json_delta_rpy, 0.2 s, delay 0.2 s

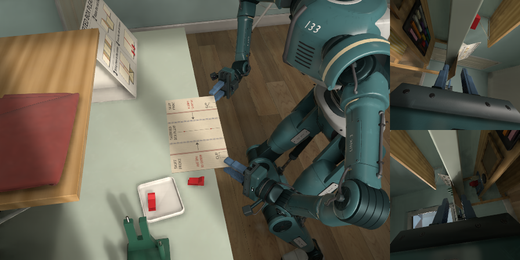R 350 -170 1, 66 75 0, -1 1 -100, 30. L 354 170 0, 66 -75 1, -1 1 100, 30. Base. Camera 505 904 869, -5 -72 -69, -99 12 -4

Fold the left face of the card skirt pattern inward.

{"right": {"grip": 0.00}, "left": {"grip": 0.00}}
